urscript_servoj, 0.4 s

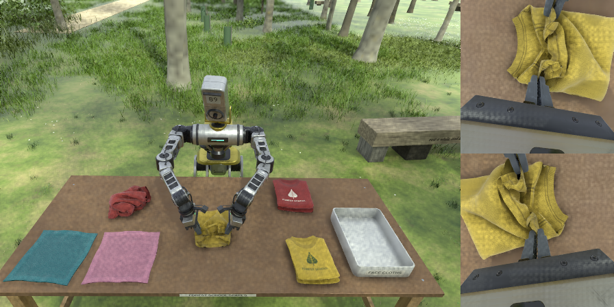R joints 91 11 -90 38 -72 81 -64, 616 -75 787, 2 34 -94, 100 0 2, 4. L joints 90 8 -88 36 -74 81 -63, 614 57 786, 1 -34 -94, -100 0 -1, 3. Torso joints 223. Base. Camera 1523 35 1803, -84 2 -54, 1 100 2
servoj([1.5841, 0.1878, -1.5768, 0.6569, -1.2539, 1.4077, -1.1248]) # right
rq_move(245) # right
servoj([1.5711, 0.1396, -1.5414, 0.6271, -1.2943, 1.4182, -1.1068]) # left
rq_move(248) # left
set_torso([0.223])
set_base([0.000, 0.000, 0.0000])

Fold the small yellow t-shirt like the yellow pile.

servoj([1.5839, 0.2234, -1.5853, 0.7351, -1.2785, 1.3516, -1.0968]) # right
rq_move(155) # right
servoj([1.5659, 0.1484, -1.5444, 0.6414, -1.3222, 1.3436, -1.1057]) # left
rq_move(207) # left
